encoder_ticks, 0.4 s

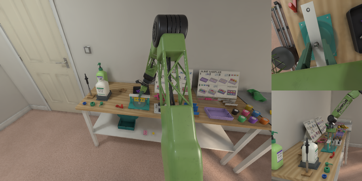R joints 9 36 108 35 37 -107, 835 -33 115, 12 33 -94, 94 -34 0, 31. Torso joints 536. Base. Head -12 33. Camera 27 176 718, 82 -17 -54, -21 -98 0
2146,2461,3272,2446,2471,827,31,536,0,0,2048,1912,2424

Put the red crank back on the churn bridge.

2145,2461,3271,2438,2470,835,46,537,0,0,2048,1913,2424
